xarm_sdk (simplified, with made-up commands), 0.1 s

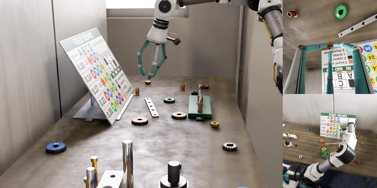R 612 -464 990, 24 -13 -96, 71 70 8, 28, tips 0 -20 199, 18 10 200, -18 10 199. Base. Camera 429 957 1324, 14 -95 -28, -99 -15 -1
arm.set_servo_cartesian([612.3, -463.8, 989.9, 175.2, 14.8, 133.7])
arm.set_gripper_position(137)
arm.move_thumb(0.0, -20.5, 199.1)
arm.move_index(17.8, 10.3, 199.8)
arm.move_middle(-17.6, 10.2, 199.3)
base.move(0.0, 0.0, 0.0)

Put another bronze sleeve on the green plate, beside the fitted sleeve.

arm.set_servo_cartesian([653.4, -489.9, 965.9, 179.2, 3.0, 133.3])
arm.move_index(17.8, 10.4, 199.8)
arm.move_middle(-18.0, 10.8, 199.4)
base.move(0.0, -0.1, 0.0)
